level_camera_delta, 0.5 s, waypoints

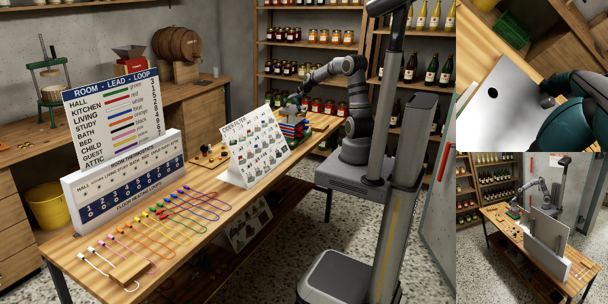R 334 637 1816, 1 100 2, -68 -1 73, 81, tips 14 -14 101, 19 94 101, 4 96 103. Base. Camera 823, -2 44 90, 100 4 0

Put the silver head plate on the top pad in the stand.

R500514500501500499500t498534503i499469505m500477502
